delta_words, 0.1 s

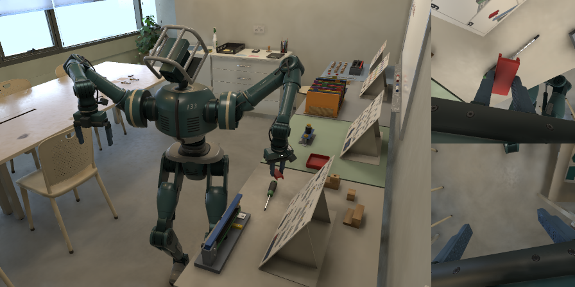R -479 580 1160, 0 100 0, 98 0 -19, 110. L 230 777 1214, -1 99 14, -97 3 -24, 29. Base. Camera 925, -2 46 89, 100 3 0

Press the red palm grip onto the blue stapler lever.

R right 0 tipaway 0 L left 46 up 1 near 28 tipaway 1 cw 10 close 8 B500500500
